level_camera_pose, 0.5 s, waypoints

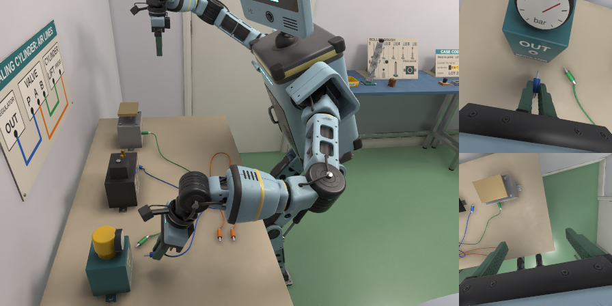R -253 375 1271, 0 100 1, -17 -1 98, 110. L -138 654 519, -43 90 -7, -17 -1 99, 11. Base. Camera 715, 3 56 83, 100 -6 0
R437594568500600501483499598110 L466663380457590493483499599011 B500500500

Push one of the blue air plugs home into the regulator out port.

L465663378458590493482500598000
